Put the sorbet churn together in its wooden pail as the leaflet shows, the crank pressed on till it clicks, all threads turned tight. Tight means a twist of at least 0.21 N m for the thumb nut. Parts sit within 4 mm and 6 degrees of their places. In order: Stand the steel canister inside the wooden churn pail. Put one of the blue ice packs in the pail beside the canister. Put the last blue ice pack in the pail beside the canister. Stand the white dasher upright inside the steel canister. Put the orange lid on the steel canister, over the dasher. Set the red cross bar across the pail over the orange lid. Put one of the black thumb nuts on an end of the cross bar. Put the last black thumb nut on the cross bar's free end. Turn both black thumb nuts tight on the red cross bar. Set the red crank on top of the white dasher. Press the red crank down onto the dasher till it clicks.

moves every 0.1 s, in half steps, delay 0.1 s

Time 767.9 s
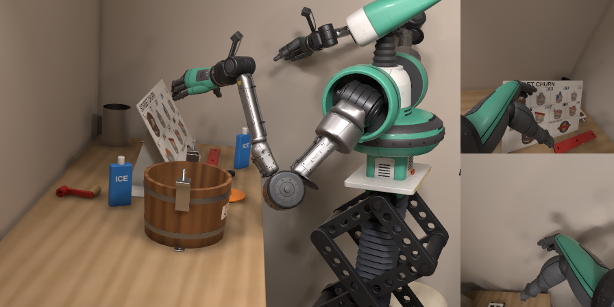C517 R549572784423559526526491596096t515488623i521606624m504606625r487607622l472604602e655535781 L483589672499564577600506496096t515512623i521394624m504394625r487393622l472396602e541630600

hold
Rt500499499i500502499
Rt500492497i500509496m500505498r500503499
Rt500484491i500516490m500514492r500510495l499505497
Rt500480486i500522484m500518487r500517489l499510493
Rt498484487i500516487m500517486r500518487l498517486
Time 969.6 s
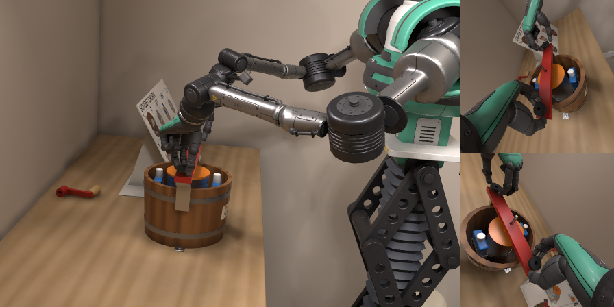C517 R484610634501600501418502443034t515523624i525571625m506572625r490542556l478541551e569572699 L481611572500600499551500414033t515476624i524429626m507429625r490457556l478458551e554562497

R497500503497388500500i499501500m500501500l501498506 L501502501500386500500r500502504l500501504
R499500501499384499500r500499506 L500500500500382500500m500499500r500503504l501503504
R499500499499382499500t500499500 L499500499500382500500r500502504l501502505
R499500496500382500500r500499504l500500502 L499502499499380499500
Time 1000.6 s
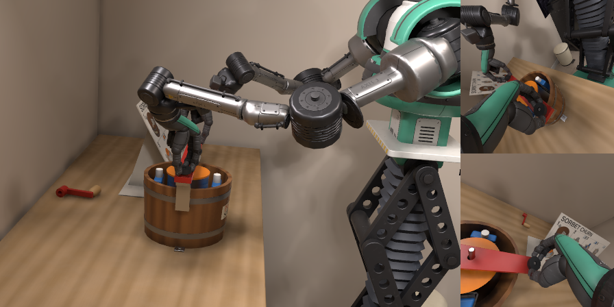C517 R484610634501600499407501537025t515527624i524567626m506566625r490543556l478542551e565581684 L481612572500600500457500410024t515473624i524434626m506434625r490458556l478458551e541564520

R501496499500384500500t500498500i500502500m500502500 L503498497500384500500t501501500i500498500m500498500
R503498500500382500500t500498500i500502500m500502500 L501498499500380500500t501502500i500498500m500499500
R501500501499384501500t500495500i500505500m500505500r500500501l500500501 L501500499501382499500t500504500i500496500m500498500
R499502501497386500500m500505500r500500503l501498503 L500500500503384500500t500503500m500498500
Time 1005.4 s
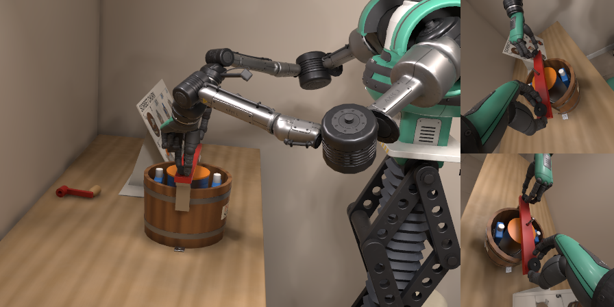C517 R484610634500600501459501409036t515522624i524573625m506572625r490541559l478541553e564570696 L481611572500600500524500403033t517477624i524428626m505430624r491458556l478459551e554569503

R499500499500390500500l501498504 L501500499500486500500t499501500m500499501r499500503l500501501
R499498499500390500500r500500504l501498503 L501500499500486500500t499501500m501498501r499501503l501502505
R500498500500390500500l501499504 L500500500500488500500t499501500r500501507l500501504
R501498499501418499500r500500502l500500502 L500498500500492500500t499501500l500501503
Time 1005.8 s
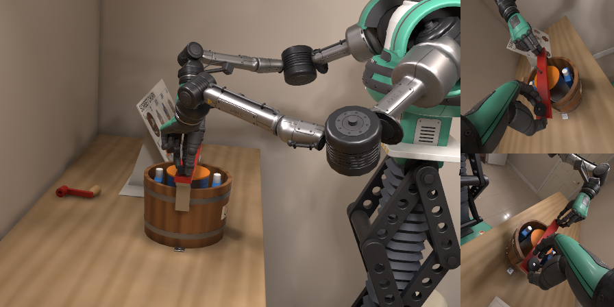C517 R484610633499600500524500403036t515521624i524572625m506573625r490540564l479538557e554566687 L481611572500600500532500405034t516478624i524427626m506429625r490459559l478460554e555570502

R501498499501458499500 L500500500500496500500m500499500r500501504l500500502
Rl500500501 Lr500500502
R500500503 Lr500500502l501500502
Lr500500502
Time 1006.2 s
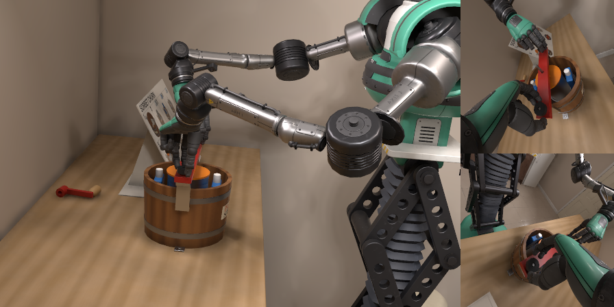C517 R484609633500600500550500414036t515521624i524572625m506573625r490540566l479539560e546562678 L481611572500600500535500406036t515478624i524427626m506428625r490460565l478460557e556570502

Ll500500502
Ll500500502
hold
hold
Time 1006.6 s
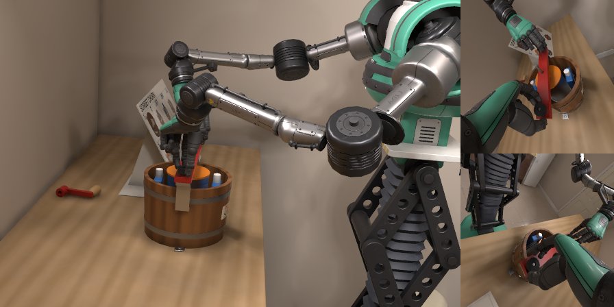C517 R484610633500600500550500413036t515521624i524572625m506573625r490540566l479539560e546562678 L481611572500600500535500406036t515478624i524427626m506428625r490460566l478461559e556570502

R503498500 L501498501
hold
hold
hold
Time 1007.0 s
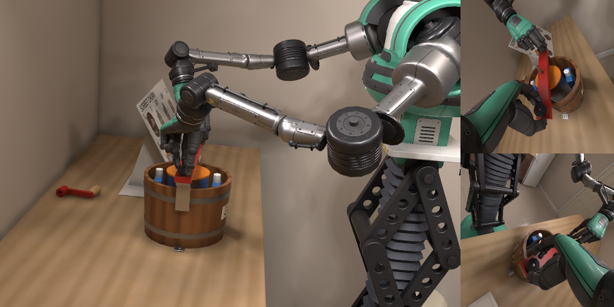C517 R484609633500600500550501413036t515521624i524572625m506573625r490540566l479539560e547562678 L481611572500600500535500406036t515478624i524427626m506428625r490460566l479461559e556570502

R497502503500502500500t500503500i500497500m500498500
R496502504499504499500t500504500i500495500m500496500
R497500506499508499500t500504500i500495500
R500498503500510500500t500504500i500495500m500496500
R501500501500520500500t500504500m500496500
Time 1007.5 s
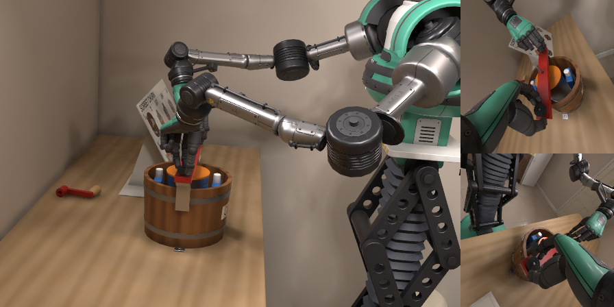C517 R483610634500600500548500412029t515525624i524568625m506569625r490540566l479539560e547562678 L481611572500600500535500406036t515478624i524427626m506428625r490460566l479461559e556570502

R500500500500534500500t500501500i500499500m500499501
R500500500500566500500t501506499i499496499m500499500r500500499l500501499
R501500501501598501500t502513497i499493498m500496498r500500497l500500498
R501500501499616501500t503518495i498490497m500493497l501500497
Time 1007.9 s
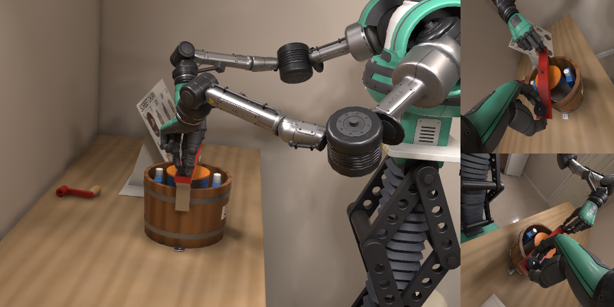C517 R483610634501600501515501401026t515527624i524567626m506568625r490540565l479539559e555567688 L481611572500600500535500406036t515478624i524427626m506428625r490460566l479461559e556570502

R501498501499618501500t503514496i498492497r500500497l501500497e573520571
R501498499499616501500t505515496i498490497r500500497
R503498497499616501500t508514496l500500498e549518531
R503498497499616501500t511514496r500500497l500500498
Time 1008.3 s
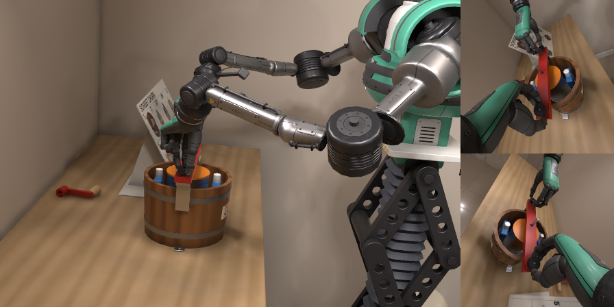C517 R483610634501600501438501421022t508530623i525566625m506566624r491540561l479539556e568571699 L481611572500600500535500406036t515478624i524427626m506428625r490460566l479461559e556570502

R501496499499614501500t514514496l500501498
R501498499500478500500t516514497m499493498r499500497l500501498
Rt518513497l500501498
Rt518513496i496490497r500501498l500501498
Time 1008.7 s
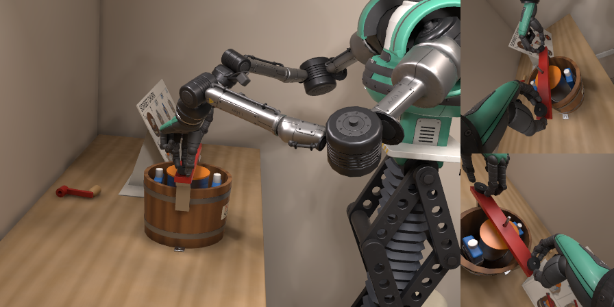C517 R484610635501600501416501446021t509530623i525567625m505566624r490540558l479540553e569572700 L481611572500600500534500406036t515478624i524427626m506428625r490460566l479461559e555570502

hold
R506500494i497488497m501497499l500501499
R506500494501498499500t508511497i498492498m500498499
R509498492501486499500t502503500i500497500m500499500
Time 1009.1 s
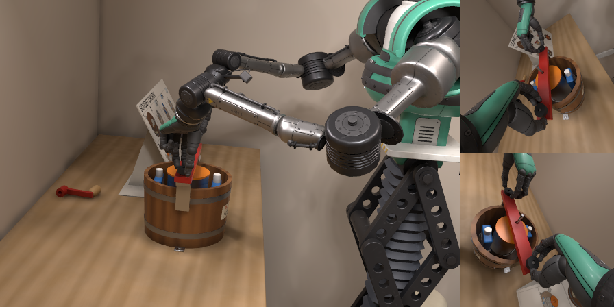C517 R483610635500600500424500435022t513529623i524567625m505564624r490541557l478541552e569571700 L481611572500600500535500406036t515478624i524427626m506428625r490460566l479461559e555570502

R509498489500476500500t500499500i500501500m500500499l500499501
R509498489500470500500t501499500m500501500
R507500493501472499500t502499500i500503500m500501500
R503500497501482499500t502499500i500503500m500502500
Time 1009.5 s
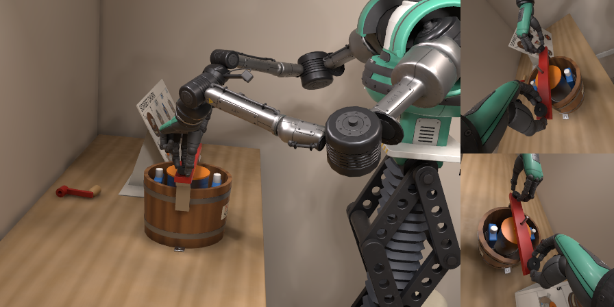C517 R484610634499600500435500424026t511526624i524568625m505567625r490541557l478540552e567570699 L481611572500600500535500406036t515478624i524427626m506428625r490460566l479461559e556570502

Rt502497500i500504500m500503500
Ri500502500
Rt502498500
Rt501499500r500499501
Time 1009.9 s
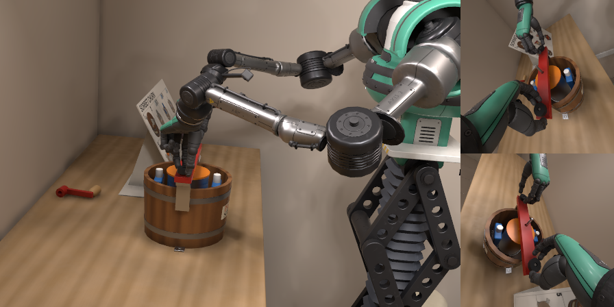C517 R484610633500600500439500421033t513523624i524572626m505570625r490541557l478540552e567570699 L481611572500600500535500406036t515478624i524427626m506428625r490460566l479461559e556570502

Rm501501500r500499502l501499503
Rt502502501i500496500m501498501r500499509l501499507 Lt500497500i500505499m500503500
R497500503t502504501i500494500m501496501 Lt500495500i500507499m500504500
R497500506499502499500i500494500l500500504 L500500500500502500500i500506500m500504500
Rt500505500i499495500m500495500 Lt500496500i500499500m500504500
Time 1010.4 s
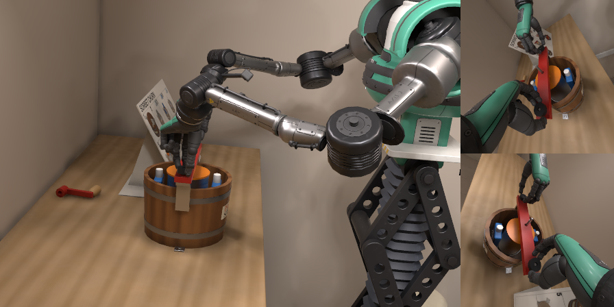C517 R484610634500600501439500421029t515524624i524568626m506569626r491540564l479539558e567570699 L481611572500600500535500406030t515476624i524431625m506430625r490460566l479461559e556570502

R499500501500502500500t500508498i499496499m500496498r499500500 L500500500500502500500t500496500i500499500m500505500
Rt501520494i498490497m500490496r500500498l500500498 L501500499500502500500t500494499i500505499m500502499
R500500500500504500500t503531488i498485494m499485493r500500497l501500497 Lt501482494i499512497m500508496r500500498l500500498
R500498500500506500500t503531487i498484494m499485493r500500497 L500500500500506500500t502478492i498513496m500511495r500500497l501500497
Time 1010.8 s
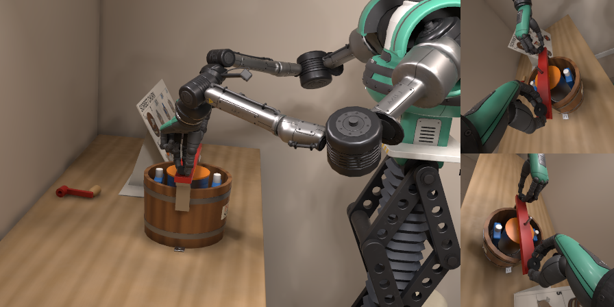C517 R484610634500600500438500421024t515527624i524566626m506566625r490540565l478539559e567570699 L481611572500600500533500406026t516473624i524432625m506432626r490460566l479461559e555570502

R500498500500512500500t503533487i498483494m499483493r500500497l501501497 L500498500500512500500i498512497
R500498500499524501500r500500497 L500498500500524500500t502477492i498513497m499512496r500500497l501499498
R499498501499534501500t504532487r500500497l500500498 L500498500500534500500t501474490i498515496m499513495r500500497l500500498
R499498501500540500500t505530488i497485495m500485493r500500497l500500498 L500498500500540500500t501471489i498518495m500515495l500500498
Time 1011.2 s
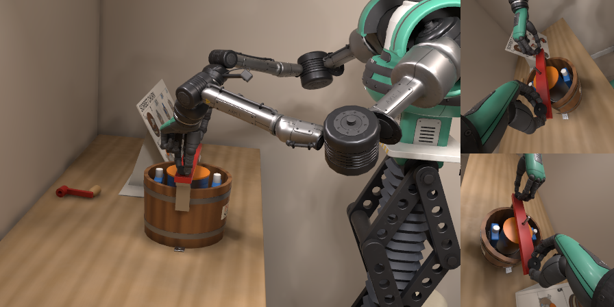C517 R484610634500600499429500430022t514528624i525564625m505566625r490540561l479540555e569571700 L481611572500600500522500402023t517471624i524433626m506434625r490460562l479460556e553569504

R499498501500538500500t505527490i497488496m500486494l500500498 L501498501500540500500t501470488i498519494m500515494r500500497l500500498
R497498503501526501500t506523492i497490497m500488495r500501498l500501498 L503498500500526500500t500470488l500499498
Rt508521494i497492498m500488496l500501498 Lt497471488m500513494r500499497l500499498
R498496504t508520494i498493498m500489496r500501498 Lt496472489i498518494m501511495l500499498
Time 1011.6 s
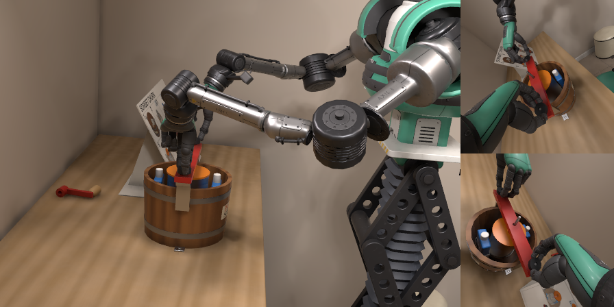C517 R484610633500600500416500446022t511527624i524562625m506566625r491540558l479541552e570572700 L481611572500600501501501400021t520470624i524432626m505436625r490460559l479460553e550568508

Rt509519495i498494498r499501499l500501499 Lt495474490
Rt509516496i498495498m499491497r499501499 Lt494476491i498517495m501510496r499499499l500499499
R498498504500504500500t509515497r499502499 L506498500499506499500t493477491i499516495m501509496l500499499
R498498504500510500500t508516496 L506498500500512500500t493478492
R500498506500522500500t506520494i499492498m499489496 L506498500500516500500t493479492i499515495m501508496r500499499
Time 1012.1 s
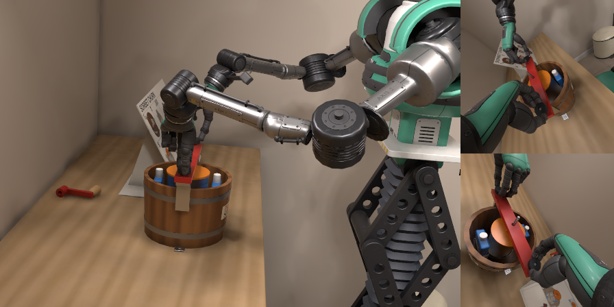C517 R484610633500600500416500446023t514527624i524563625m507566626r490542556l478542551e570572700 L480611572500600500500500400022t519471624i523432626m505435625r490459557l478458551e550568508

R501498504500536500500t506522493m499488496 L506498500500520500500t493479493i498515496
R501498504501534501500t507523492i498491497m499488495 L506498500497518500500t493480493m500508497r500498499
R500498506501520501500t508522493m499487495 Lt494477491i498516495m500509496
R500498506t510521494i498493498 Li498517495
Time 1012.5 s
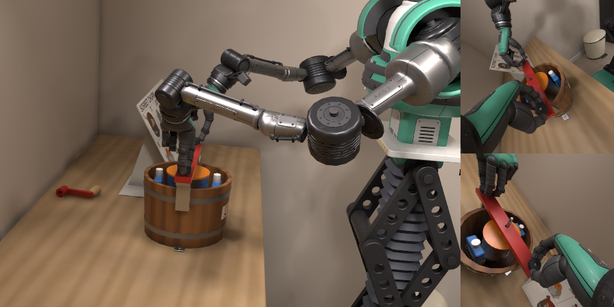C517 R484610633500600499407500462022t512528624i524562625m507567626r490543556l478542551e570574699 L480611572500600500490500401022t518470624i523432626m506435625r490458556l478458551e548568510

Rt511520494i498494498m498487495 Lt494476491i499518495m501510496
Rt511519494 Lt495473489i499520494m501511495
R501498501500500500500t511518495i498495499m498489496 L503498500500500500500t495472489m500512495
Lm500512495
